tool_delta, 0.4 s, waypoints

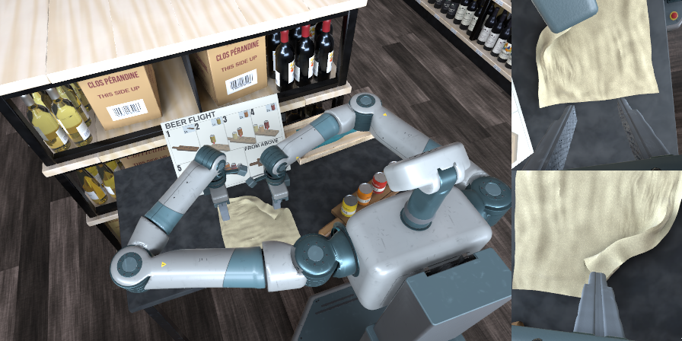R 0 1142 704, 0 100 0, -26 0 97, 0. L -176 1056 643, 1 100 0, 26 0 -96, 58. Base. Camera 1205, -5 80 60, 100 7 0

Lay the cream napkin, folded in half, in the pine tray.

R502505548500501500501 L501500500 B500500500
